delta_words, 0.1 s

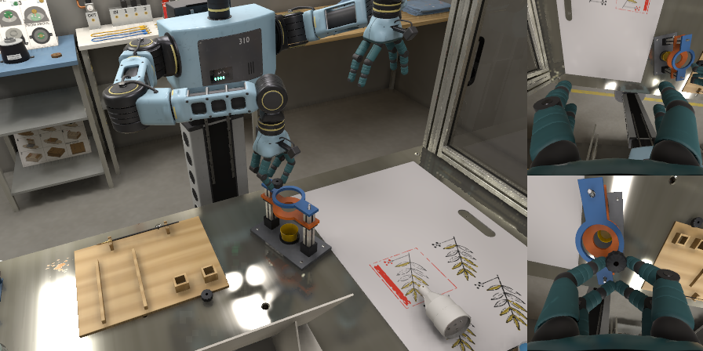R 0 591 837, -1 100 1, -80 0 -60, 21, tips 19 -17 131, 19 20 131, -19 6 127, -19 -6 127. L 260 388 972, 0 100 0, -87 0 -49, 112, tips 19 66 131, 19 -66 131, -19 -66 131, -19 66 131. Base. Camera 794, -2 57 82, 100 4 0

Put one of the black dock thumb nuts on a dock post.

R right 46 up 3 near 34 tipnear 1 ccw 15 tipright 1 close 15t500512496i500479491m500494497r500506497 L right 0 tipaway 0 B500500500
